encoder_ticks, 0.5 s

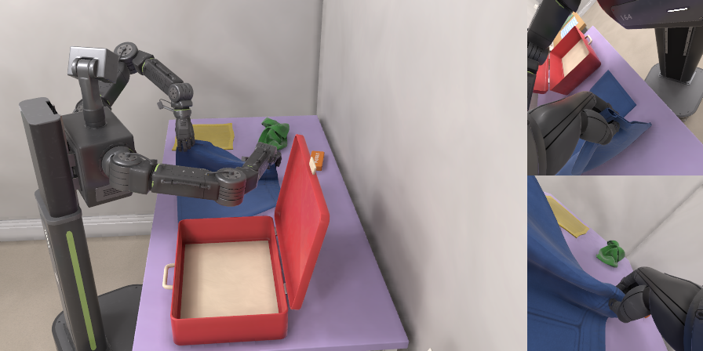R joints 80 39 -88 81 91 -32 -10, 646 -87 69, 19 21 -96, 64 71 29, 0, tips 14 42 100, 16 54 105, 3 54 105, -10 49 102, -23 50 92. L joints 126 35 -113 121 127 -60 -38, 361 62 169, 11 29 -95, 34 89 31, 0, tips 12 -46 99, 19 -50 106, 2 -48 105, -11 -43 103, -24 -44 92. Torso joints 584. Base. Camera -305 -1621 1097, 45 74 -51, 86 -52 0
2960,2486,1050,2973,3081,1689,1936,0,14,42,100,16,54,105,3,54,105,-10,49,102,-23,50,92,3485,2445,758,3428,3493,1371,1610,0,12,-46,99,19,-50,106,2,-48,105,-11,-43,103,-24,-44,92,584,0,0,2048

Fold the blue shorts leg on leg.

2922,2573,1074,3045,3092,1755,1903,0,17,62,87,17,34,97,3,44,101,-10,49,102,-23,50,92,3513,2244,791,3400,3488,1418,1777,0,17,-66,86,16,-28,95,4,-38,100,-11,-41,103,-23,-44,92,583,0,0,2048
